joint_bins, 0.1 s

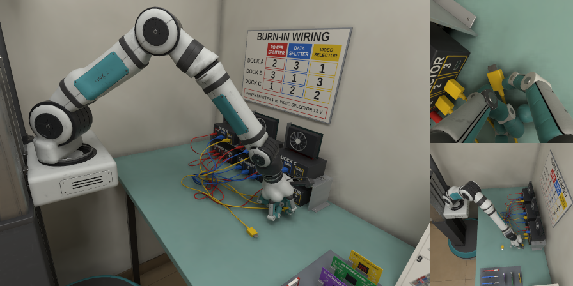R joints 36 43 98 -141 -17 -50, 624 -353 817, 45 -11 -89, -82 34 -46, 39, tips 0 28 100, 11 1 144, 16 22 108, -16 22 108, -20 -5 148. Torso joints 633. Base. Camera 16 -758 1305, 56 75 -36, 81 -58 6

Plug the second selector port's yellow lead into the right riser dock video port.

129 129 126 137 123 108 62 128 128 128 128 128 128 128 128 128 128 128 128 128 128 128 128 128 128 128
